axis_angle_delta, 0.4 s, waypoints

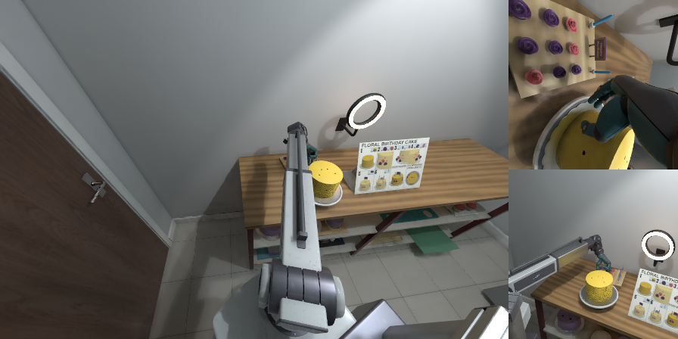R 517 -492 967, -61 18 -77, 16 -92 -35, 36, tips 15 22 122, 24 73 123, 6 73 123, -9 31 78, -19 32 70. Base. Camera 25 131 1655, 62 -33 -71, -47 -88 0

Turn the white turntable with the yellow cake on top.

position: -0.1 0.2 -0.2; thumb: 0.0 0.0 0.0; index: 0.0 0.0 0.0; middle: 0.0 0.0 0.0; ring: 0.0 0.0 -0.1; little: 0.0 0.0 0.1
base: 0.0 0.0 0.0
